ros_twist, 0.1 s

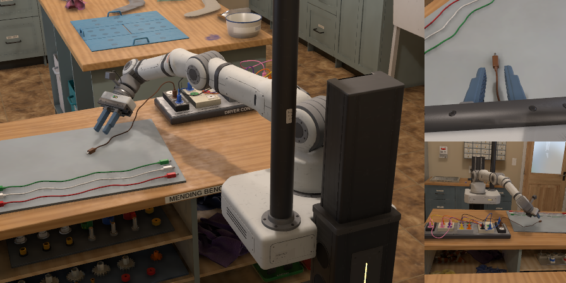R 664 410 68, -49 66 -57, 81 59 -1, 26. Base. Camera -1238 728 937, 85 -30 -44, -35 -94 -2

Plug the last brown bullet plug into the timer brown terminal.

twist: {linear: {x: -0.014, y: 0.019, z: -0.020}, angular: {x: 0.00, y: 0.00, z: 0.00}}
gripper: {position: 0.026}
cmd_vel: {linear: {x: 0.000, y: 0.000}, angular: {z: 0.00}}
